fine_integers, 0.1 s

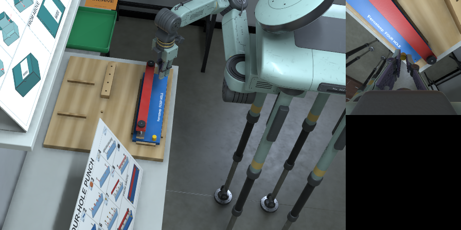R 510 -77 967, 0 0 -100, 72 -69 0, 13. Base. Camera 483 1234 2311, -2 -64 -77, -99 -9 10
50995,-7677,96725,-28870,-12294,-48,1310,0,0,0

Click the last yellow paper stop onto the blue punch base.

50857,-13009,94925,-29402,-11178,21,677,6,3,1
